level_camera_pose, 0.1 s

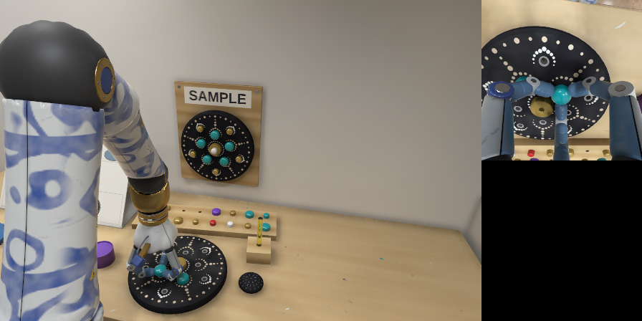R -174 544 529, 0 100 -1, -81 0 59, 22, tips 0 -20 131, 17 9 131, -16 9 131. Base. Camera 1377, 1 44 90, 100 -1 0
R457636382500600499419500559022t500500500i500500500m500500500 B500500500

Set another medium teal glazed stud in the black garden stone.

R456637382500600499419500559007t500504498i495497497m504497498
